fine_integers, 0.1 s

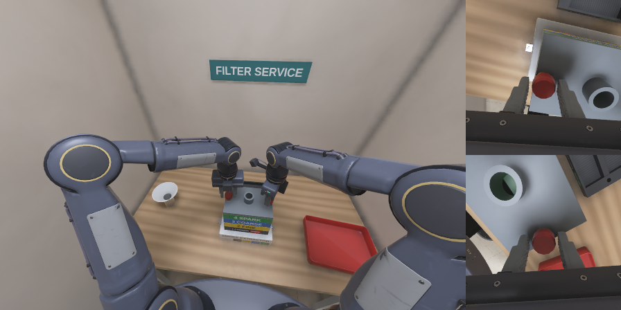R 425 -87 1016, 0 0 -100, 90 -43 0, 39. L 423 76 1016, 0 0 -100, 12 -99 0, 39. Base. Camera 57 11 1539, 75 10 -65, 13 -99 0
42452,-8732,101576,-26586,-16735,8,3913,42307,7580,101562,-31353,-1921,-7,3864,0,0,0

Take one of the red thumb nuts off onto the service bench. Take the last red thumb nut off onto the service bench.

42471,-8740,101607,-27218,-15675,24,2413,42326,7571,101592,-31405,-688,11,2365,1,-1,1
